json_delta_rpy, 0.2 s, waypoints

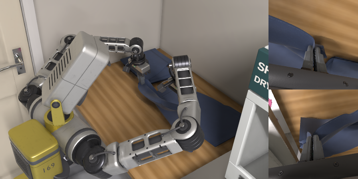R 476 -201 1070, 17 -2 -99, 12 99 1, 4. L 559 124 976, 17 -2 -98, 12 99 0, 4. Base. Camera -357 -821 1900, 54 59 -60, 74 -67 1

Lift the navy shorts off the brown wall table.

{"right": {"position": {"x": -5.8, "y": -12.0, "z": -0.2}, "rotation": {"roll": 0.0, "pitch": 0.0, "yaw": -1.4}, "grip": 0.00}, "left": {"position": {"x": 3.6, "y": -15.6, "z": 0.1}, "rotation": {"roll": 0.0, "pitch": 0.0, "yaw": -1.4}, "grip": 0.00}, "base": {"forward": 0.0, "left": 0.0, "turn_left": 1.1}}
